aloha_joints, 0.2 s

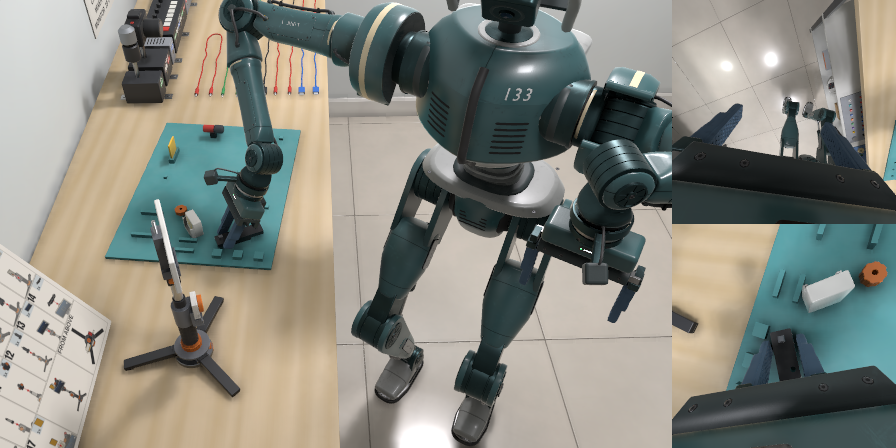R joints -1 91 -45 127 -157 55 103, 327 -433 25, 42 -27 -87, -56 -83 -1, 35. L joints 129 57 -107 112 -65 98 -127, 387 253 353, 0 0 -100, 0 -100 0, 110. Torso joints 373. Base. Camera 1003 269 1025, -59 -37 -71, -53 85 0
[2.256, 0.999, -1.860, 1.952, -1.126, 1.713, -2.209, 1.00, -0.018, 1.586, -0.778, 2.215, -2.747, 0.954, 1.793, 0.32, 0.373, 0.000, 0.000, 0.000]

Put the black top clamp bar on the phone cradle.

[2.256, 0.998, -1.860, 1.951, -1.126, 1.713, -2.209, 1.00, -0.018, 1.585, -0.778, 2.214, -2.745, 0.955, 1.786, 0.00, 0.373, 0.000, 0.000, 0.000]
